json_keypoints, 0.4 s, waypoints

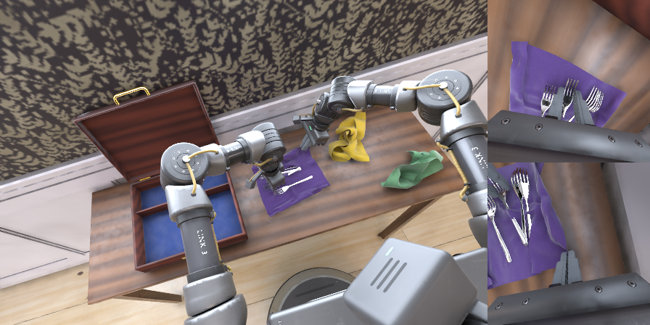R 628 -97 18, 1 37 -93, 100 0 0, 2. L 522 67 17, 1 0 -100, 97 25 1, 19. Base. Camera 128 145 883, 51 -1 -86, -26 -95 -15
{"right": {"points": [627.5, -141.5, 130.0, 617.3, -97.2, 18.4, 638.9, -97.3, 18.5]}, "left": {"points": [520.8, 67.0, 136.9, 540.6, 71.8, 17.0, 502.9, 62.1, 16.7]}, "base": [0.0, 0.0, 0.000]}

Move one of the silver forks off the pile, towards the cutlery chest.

{"right": {"points": [627.3, -141.7, 130.0, 618.1, -97.4, 18.5, 638.1, -97.4, 18.6]}, "left": {"points": [517.2, 83.2, 138.3, 532.4, 86.8, 18.5, 504.1, 79.5, 18.2]}}
